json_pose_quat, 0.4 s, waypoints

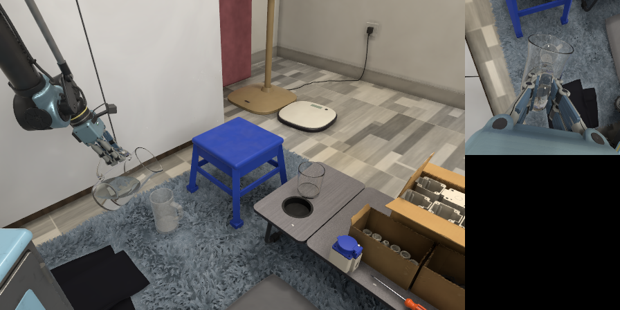R 190 733 331, 35 12 -93, 26 -97 -3, 14. Camera 600 -46 893, -5 82 -57, 100 5 -2
{"arm": {"position": [0.190, 0.733, 0.331], "rotation": [0.038, -0.974, -0.124, -0.183], "gripper": 0.014}}

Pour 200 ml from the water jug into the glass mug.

{"arm": {"position": [0.173, 0.719, 0.294], "rotation": [0.031, -0.987, -0.114, -0.111], "gripper": 0.000}}
